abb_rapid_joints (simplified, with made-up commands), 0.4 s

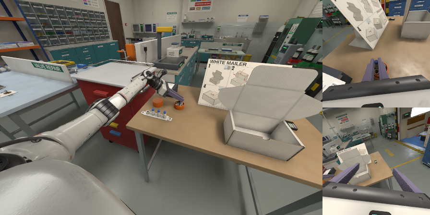R joints 1 71 61 140 -96 88 55, 398 -370 329, 92 10 -38, -6 -92 -39, 128. L joints 64 35 -33 45 -87 71 -62, 714 288 58, 50 -65 -57, -79 -61 0, 14. Torso joints 242. Base. Head 35 36. Camera 142 50 427, 67 46 -59, 57 -82 0
T_ROB_R: MoveAbsJ [0.7,71.2,60.6,139.5,-95.7,87.7,55.0], v10, fine, tool0;
T_ROB_R: g_MoveTo 128.0;
T_ROB_L: MoveAbsJ [63.8,35.5,-33.1,44.8,-86.7,70.9,-62.3], v10, fine, tool0;
T_ROB_L: g_MoveTo 13.5;
Set_torso [242.1];
Set_base [0.0,0.0,0.0];
Set_head [34.6,35.8];

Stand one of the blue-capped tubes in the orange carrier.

T_ROB_L: MoveAbsJ [63.3,35.3,-33.1,44.6,-86.5,70.5,-62.8], v20, fine, tool0;
T_ROB_L: g_MoveTo 23.5;
